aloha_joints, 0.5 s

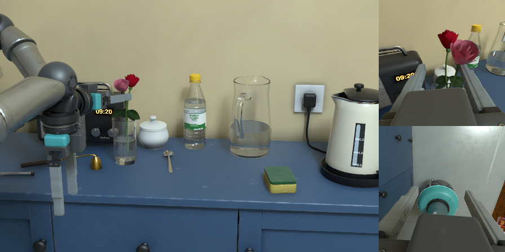R joints 109 18 -89 88 -72 97 -108, 401 3 127, 0 0 -100, 0 -100 0, 80. L joints -28 126 13 126 36 -101 132, 405 475 190, 41 90 -16, 91 -40 9, 56. Torso joints 81. Camera 716 -982 620, -8 94 -33, 100 8 0
[-0.492, 2.206, 0.229, 2.196, 0.630, -1.759, 2.302, 0.70, 1.895, 0.308, -1.558, 1.536, -1.265, 1.690, -1.893, 1.00, 0.081]

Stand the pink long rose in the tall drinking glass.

[-0.536, 2.254, 0.324, 2.299, 0.716, -1.884, 2.375, 0.70, 1.895, 0.308, -1.558, 1.536, -1.265, 1.690, -1.893, 1.00, 0.081]
